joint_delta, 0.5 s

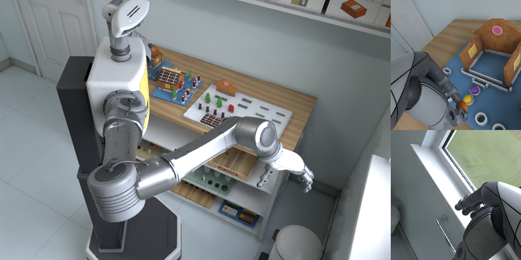R joints 78 107 -66 127 86 -61 46, 543 -443 495, 0 0 -100, 100 0 0, 104, tips 9 -10 133, 25 112 135, 7 113 135, -11 113 131. L joints -46 26 41 106 13 -69 90, 10 784 82, 19 8 -98, 46 -89 1, 4, tips 16 -37 134, 18 -64 135, 7 -49 68, -11 -46 61. Torso joints 842. Base. Camera 251 -1039 1265, 5 72 -69, 100 -3 4

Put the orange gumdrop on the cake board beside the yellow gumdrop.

R500500500500499500500500t500500500 L521492495418477561503496t501492498i501508497m500500500r500500500 B500500500
